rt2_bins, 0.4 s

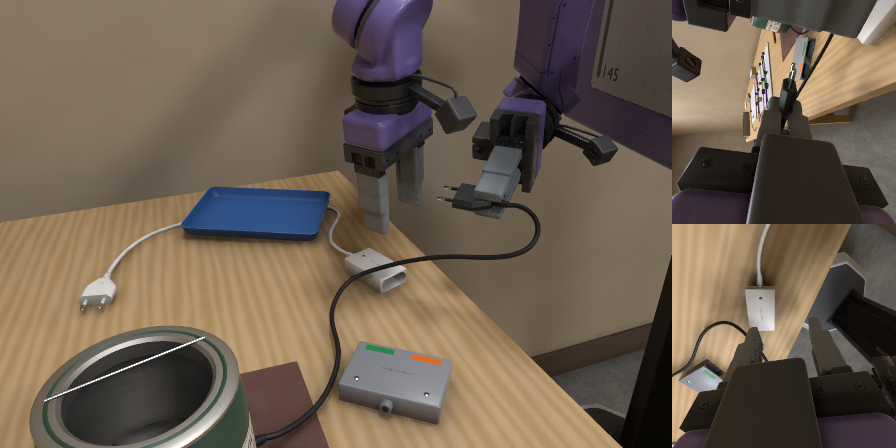R 440 50 86, -10 -11 -99, -73 -67 15, 56. L 351 103 111, 60 74 -31, -18 -25 -95, 13. Camera 579 595 344, -12 -89 -45, -99 15 -3

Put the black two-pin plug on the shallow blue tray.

0 108 139 145 122 138 145 102 134 122 131 138 123 128 255
